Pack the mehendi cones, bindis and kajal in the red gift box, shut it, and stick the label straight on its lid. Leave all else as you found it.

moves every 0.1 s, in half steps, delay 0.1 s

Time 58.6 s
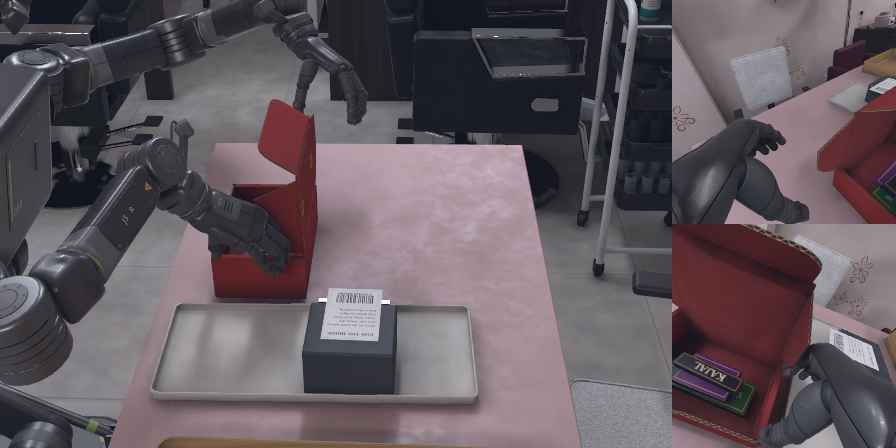C533 R461706555502595531599501488078t515500625i521593626m504593625r488594622l473594607e406673470 L489688633493587452406510533082t515502625i521405626m504405625r488404622l472405607e416684708

Rt500519500i500492500m500495500 L504502501
Rt500515501i500494501m500498501 L506504501
Rt500509501i500495501m500501501 L508506501
Rt500505500i500497500m500502500
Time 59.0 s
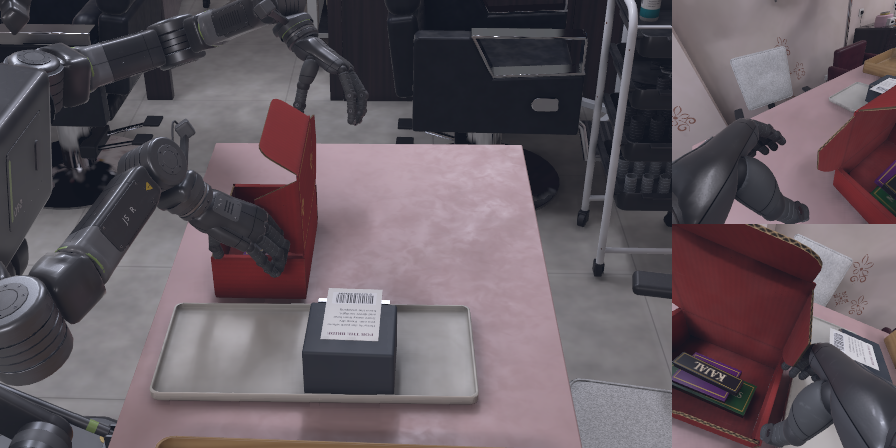C533 R461706555502595531599502488073t515503625i521592626m504589626r488594622l473594607e406673470 L490689633493587452406510533082t515502625i521405626m504405625r488404622l472405607e416684708

Rt500502500i500498500m500502499 L504502501
Rt500501500i500499500
hold
Rt500500501i500501500m500501500 L504500501t500499500i500501500m500502500r500502500l500502501
L520498494t500493500i500506500m500508500r500508500l500507502
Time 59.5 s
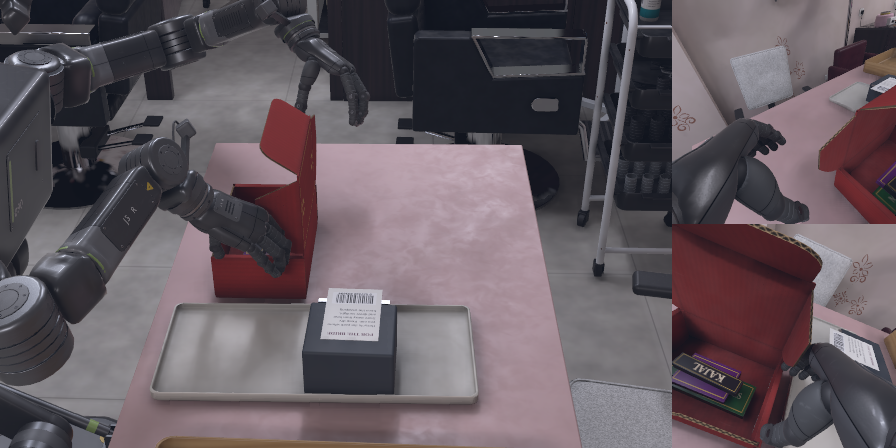C533 R461706555502595531599502488074t515502624i521592625m504592625r488594622l473594607e406673470 L490689633493587452406510533082t515502625i521405626m504405625r488404622l472405607e416684708

L537498485t500489500i500510500m500512500r500512500l500510502
L550498475t500489500i500510500m500506500r500510500e539492465
L552498471t500497500i500503500m500505500r500505500e540490463
Re504502503 L536496462t500497500i500503500
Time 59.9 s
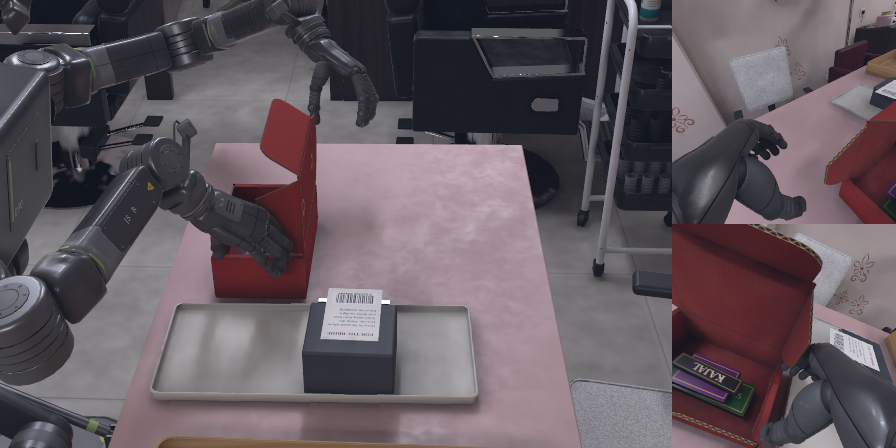C533 R461706555501595531599502488075t515502625i521591625m504592625r488594622l473594607e406672470 L496689630492587452406510533063t515492625i521414626m504415625r488415622l473415609e421684704

Rt500499499 L516498450t500498500i500501500m500502500
L496498448t501484498i500508499m500504499
L480500456t500499500i500502500m500501500
L467500471500500498500
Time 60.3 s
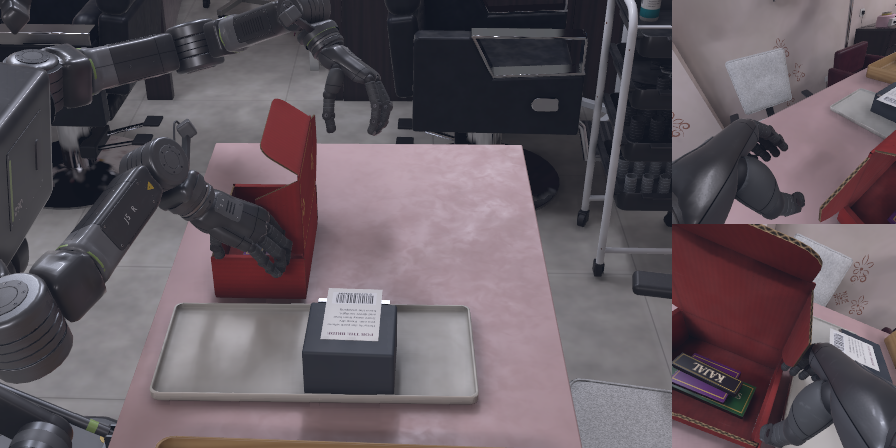C533 R461706555502595531599502488075t515502624i521591625m504592625r488594622l473594607e406672470 L500688621492587452406510533054t515486624i521418626m504418625r488417622l473415609e426682697

L460500486501500496500
R495530505 L458500496501502494500
L458498494502504490500
L459496488501504484500t500502500
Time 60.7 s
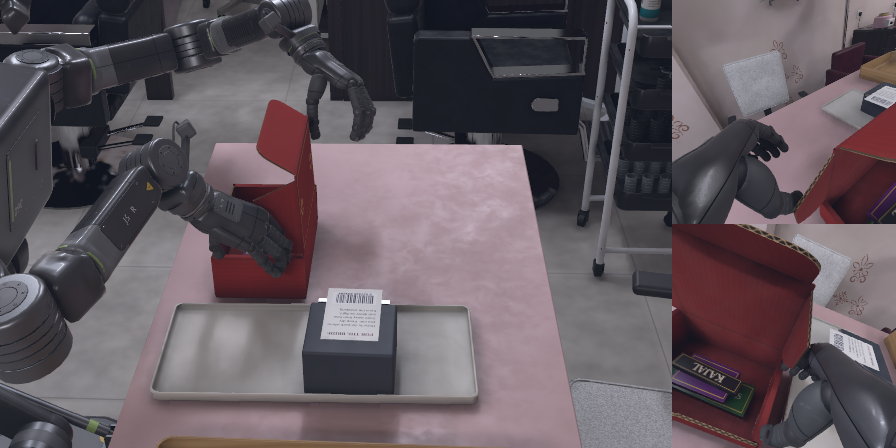C533 R461706555502595531599502488075t515502624i522591625m504592625r488594622l473594607e406672470 L492688617495588453406512533054t515487625i521418626m504418625r488417622l473415609e424683700

L461494482502504476500
L463492479504506470500t502503500
L468490476504506466500
L472488474505506464500
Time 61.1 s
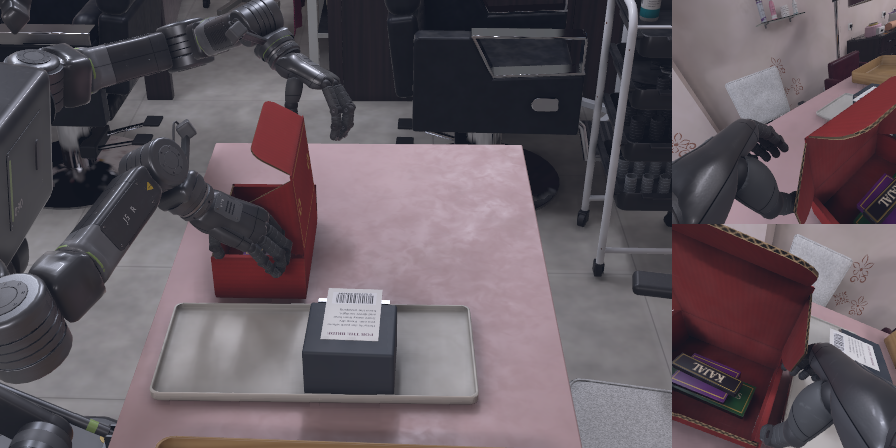C533 R461706555502595531599502488075t515502624i522591625m504592625r488594622l473594607e406672470 L485687614507589454411526536054t513487625i521418626m504418625r488417622l473415609e420684704

L475486473503504462500t504503500
L480486474500504465500
L480486474498504469500t505502500e495508503
L482490478499502475500e495506503
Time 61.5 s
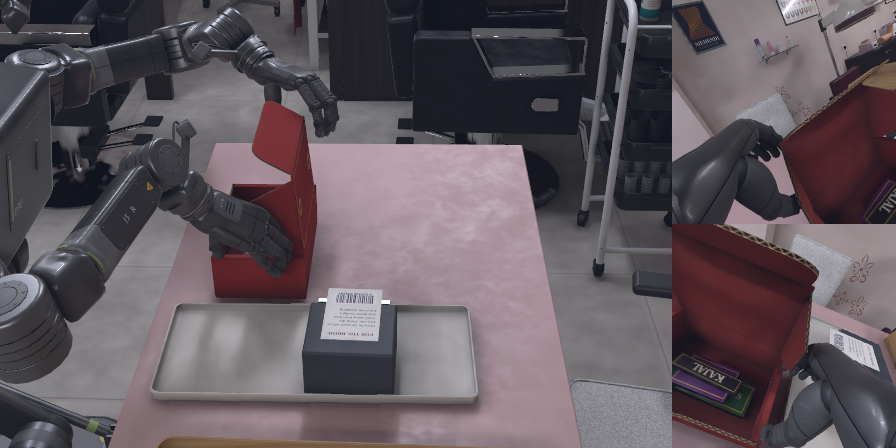C533 R461706555502595531599502488075t515502624i522591625m504592625r488594622l473594607e406672470 L480684609529585456422547540057t513490624i521418626m504418625r488417622l473415609e418686706

L481494484497502483500t506500500
L479498494498504491500t505499500
L474504499497506495500t505498500
L471508503497508495500t501496500i501501500m500501500r500504500l500504500
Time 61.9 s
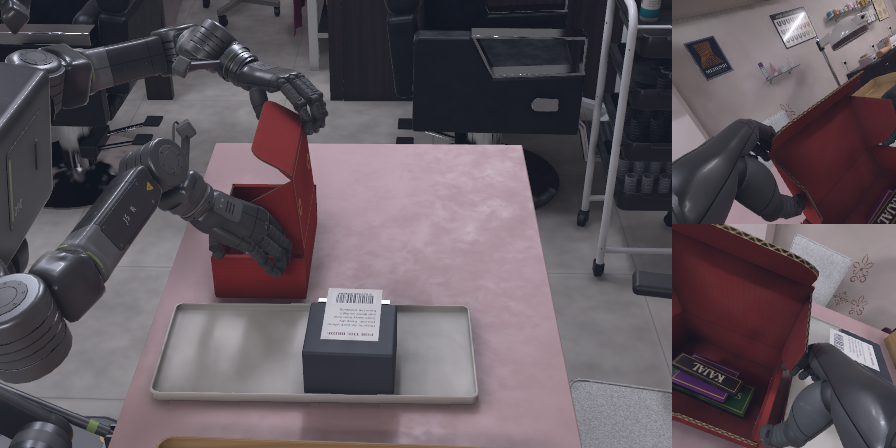C533 R461706555502595531599502488075t515502624i522591625m504592625r488594622l473594607e406672470 L476683605539580454430558541059t516492624i520417626m504418625r488417622l473415609e416687707

L471512501497508493500t500491500i500505500m500502500r500506500l500506500
L473518501497508493500t500486499i500507499m500504499
L473520501497508493500t500488499
L473524501497508493500t501493500i501507500m500503500r500503500l500503500
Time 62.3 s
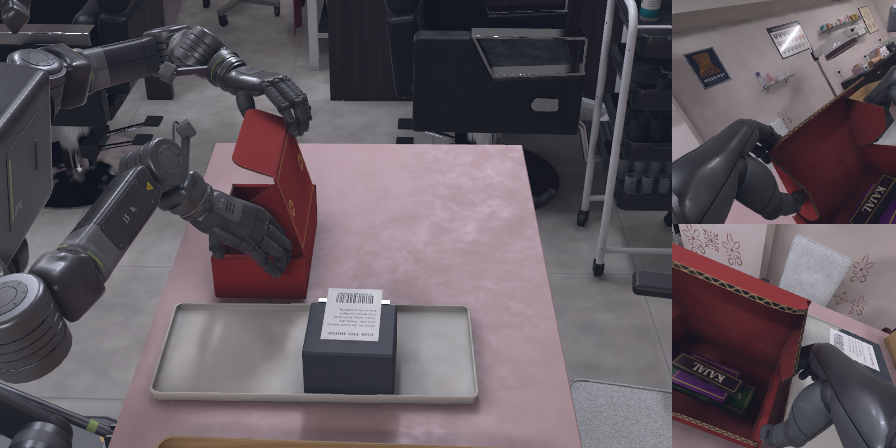C533 R461706555502595531599502488075t515502624i522592625m504592625r488594622l473594607e406672470 L471684606540577450435562543052t515486624i520417626m504420625r488422622l472420609e411689711

L478524500497508493500t501498500i501507500r500504500l500504500
L484520499t501502500i501507500
Lt501504500
Li501507500
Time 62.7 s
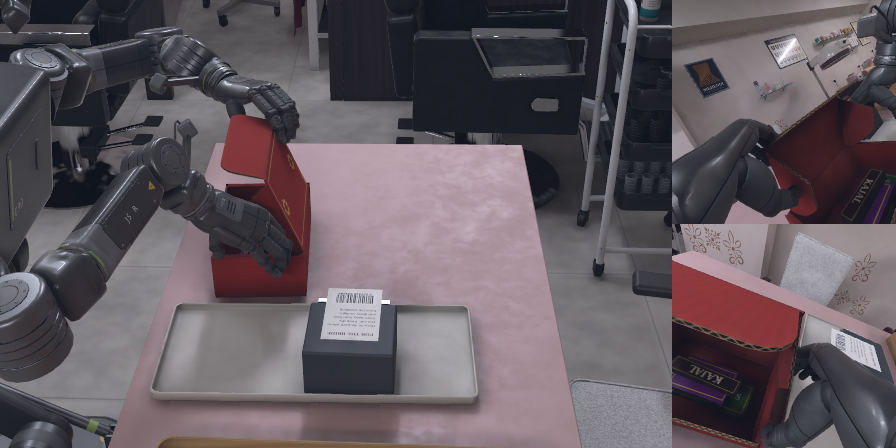C533 R461706555500595531599503489076t514502624i523592625m504592625r488594622l473594607e406671470 L466688606541574447440566545047t514481624i520415625m504423625r488426622l472424609e406691714

Lt501502501m500499500
hold
L502502502t502493500i501511500m500501500
L507498518500502500500t503478496i501518499m500506499
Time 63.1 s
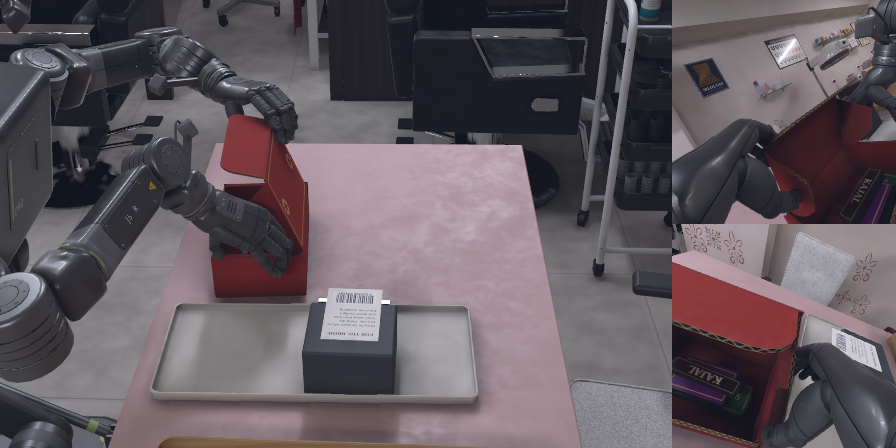C533 R461706555500595531599503489076t514502624i523592625m504592625r488594622l473594607e406672470 L466688606541574447440566545051t514485624i520415625m504422625r488426622l472425609e406691714

L512492531t504464489i501526496m500510498
L515488539500500502500t504465487i500525495m500509497
Ri499501500m500501500 L513488537501498506500t503473488i500524493m501512497r500501500l500501500
Rt498502501 L511490530501494514500t503484493i500518495m501511498r500507500l500507500
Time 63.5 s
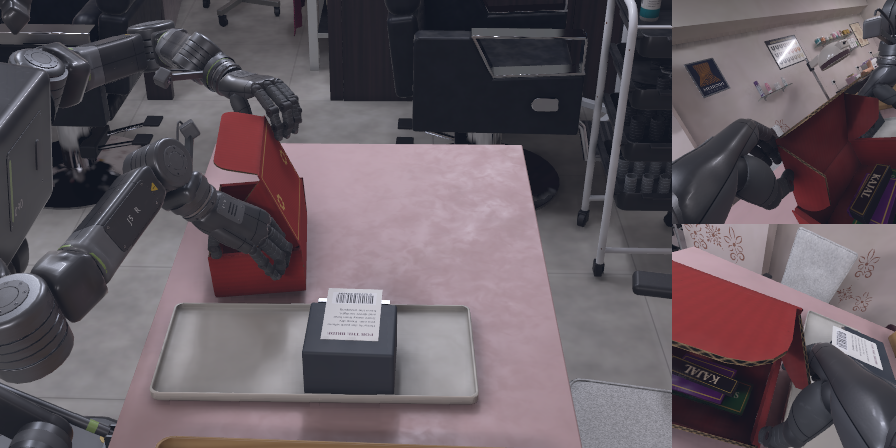C533 R461707555498595531599506489079t516499624i521593625m504592625r488594622l473594607e406672470 L468687611540574446439566545008t516456617i521434623m504431623r488426622l472425609e402688717

Rt498503501 L509492530501492525500t501492498i500513496m500510499r500511500l500511500
L508492532500490533500t502490497i499514496m500507500r500512500l500511500
Rt499508501 L508494532501490529500t498520510i500494503m499495504r500501500l500501500
Rt499510501 L505496519501494516500t498516509i500498502m500498504r500503500l500503500
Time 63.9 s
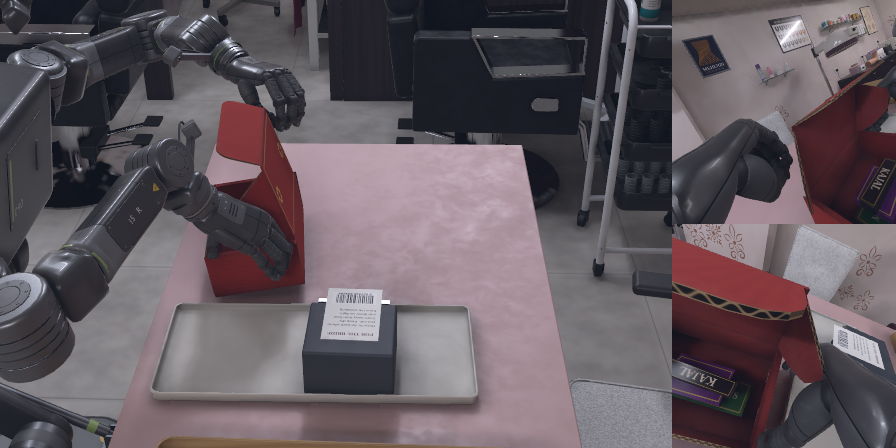C533 R461707555497595531599506489085t515494623i521594625m504593625r488594622l473594607e407672470 L469685618531580448428555542000t517447615i521441623m504444621r488436622l472435609e400684718

Rt499511501 Lt498513508i500500502m500500503r500505500l500505500
Rt499512501 Lt499501502i500503501r500506500l500505500
R500500500500500500500t499513501 Lt500496500i500504500m500505500r500506500l500505500
Lt500495500i500506500m500506500r500506500l500505500
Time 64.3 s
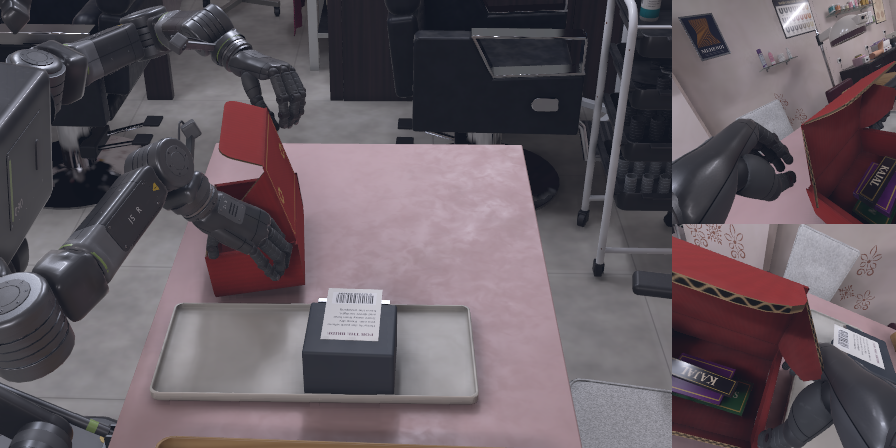C533 R461707555497595531599507490082t516496624i521594625m504593625r488594622l473594607e407671470 L470685620526582450423550540006t515462625i521440626m504442626r488441622l472439609e400683718

Rt498509501 Li500506500m500506500r500506500l500505500
R498500500t499500500 Li500506500l501505500
Lt501490496i500506497m500503498
Rt500499500 Lt503474488i499514494m500507496r500501500
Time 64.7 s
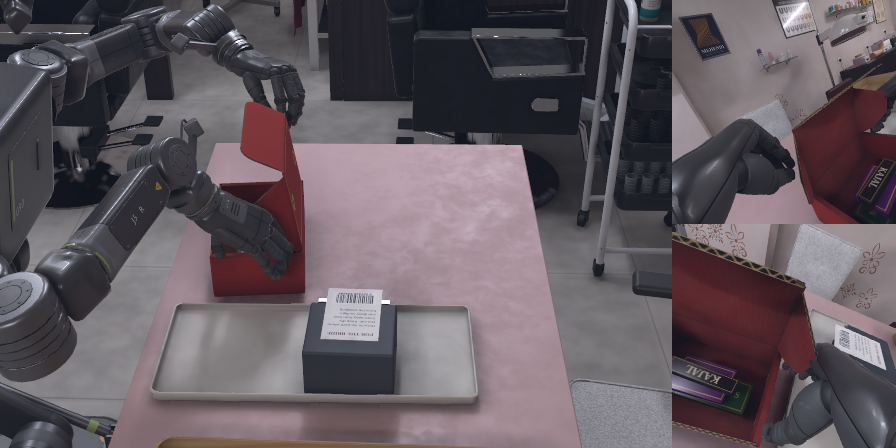C533 R461707555495595531599508490074t515504625i521594625m504593625r488594622l473594607e407671470 L470685620527582450423550540000t515458625i521446626m504448626r488448622l472445609e400683718

Rt500498500 Lt503474488i499514494m500507496l500501500
R496510499499502496500 L498500502t502485494i499509497m500504499
R496522501495502493500t500498500 L496498501498498500500t501496498i499505498m500502499
R493528503495502493500t500498500 L496498501t500501500i499502499m501500500
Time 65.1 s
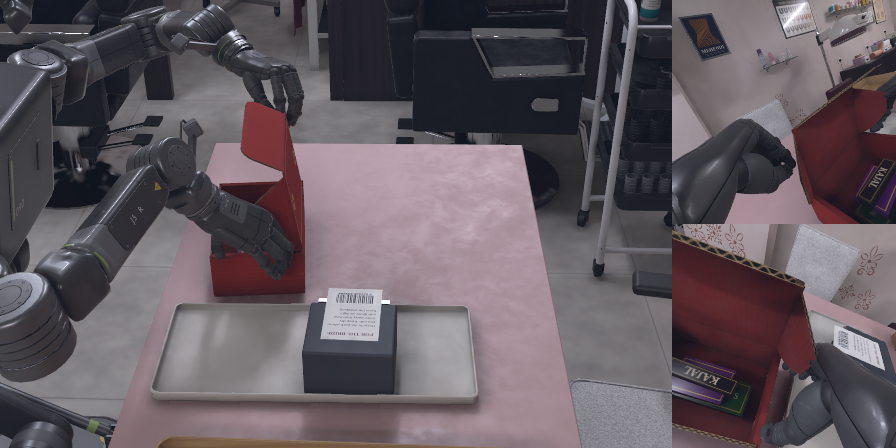C533 R461707555497595531599506489076t515502624i521594625m504593625r488594622l473594607e406672470 L470685620527582450423550540000t515452623i522446626m503450625r488449622l473447609e400683718

L498500502
L502500511500496508500
Rt497499500 L505496525502492523500t500498499m500501500
L507492536500490533500
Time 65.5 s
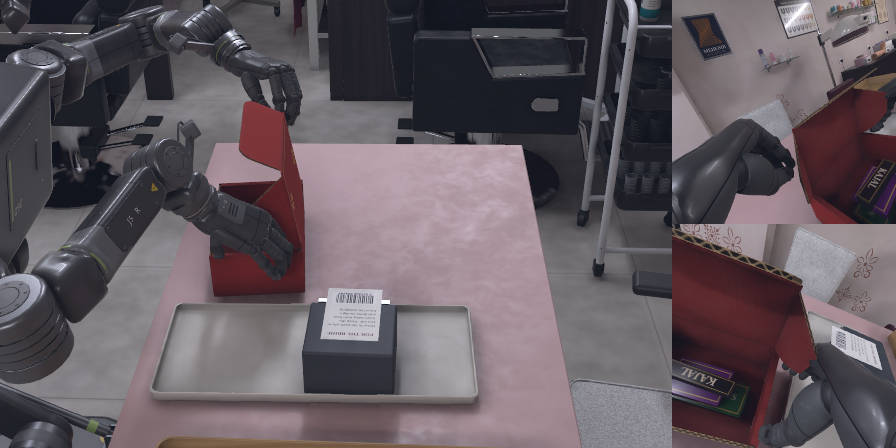C533 R461707554499595531599505489078t517501624i521594625m504593625r488594622l473594607e406672470 L470685621526582449422549539000t515455624i522446626m504449625r488449622l472447609e400683719

R493528505t497499500 L507492538499488536500
Rt496499501 L504494535499488536500
L500496531501488537500
Rt496499501 L491498525504486533500
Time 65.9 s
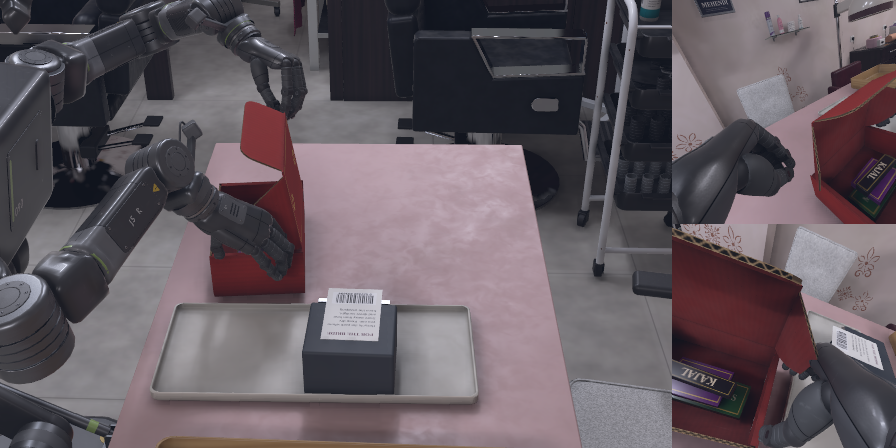C533 R462707555498595531599506489078t516500624i521594625m504593625r488594622l473594607e406672470 L470684628509587451409528532000t515456624i522446626m504450625r488449622l472447609e401681718

L482502519509484528500
Rt497509501 L462512507517480519500
R495522503495502493500t498512502 L441522491524478511500
Rt499515502 L425528478528476505500
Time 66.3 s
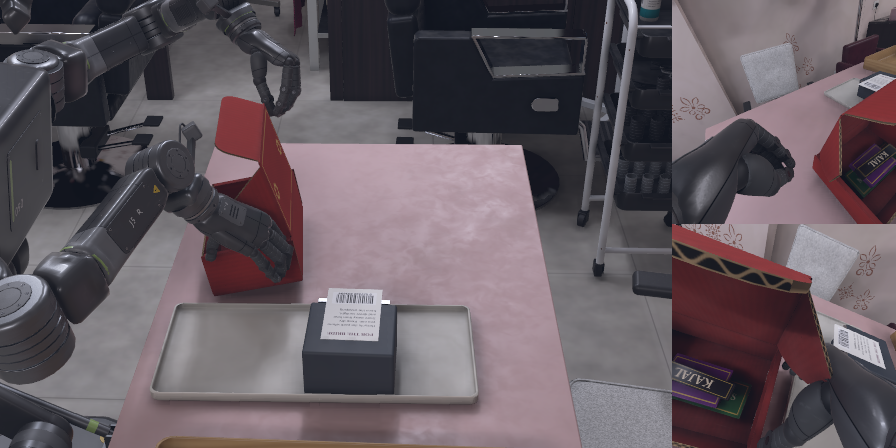C533 R461708555497595531599506489089t513489623i521594625m504593625r488594622l473594607e407672470 L466685632497590456403507522000t515456624i522446626m504450625r488449622l472447609e403678717

Rt499518502 L420532471529476506500
Rt500520502 L426532462529478506500e558474464
Rt500520502 L438532452530480504500
Rt500519501 L460528431527486499500
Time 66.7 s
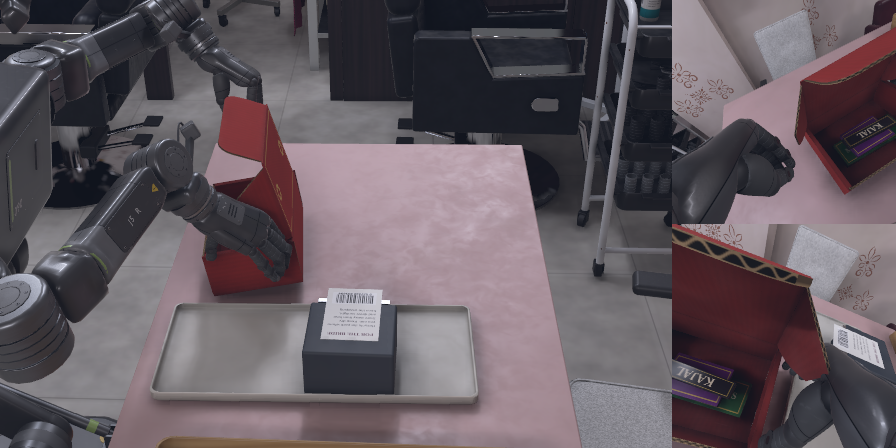C533 R461707555498595531599506489085t514493623i521594625m504593625r488594622l473594607e407672470 L450692627500597475400501506000t515456624i522446626m504450625r488449622l472447609e409674713

Rt500517501 L483524407523492496500e611456385
Rt499513501 L498520394520498494500t500497499e595432375
L503518399518500493500e566412378
Rt499513501 L503516417515500495500e542418396
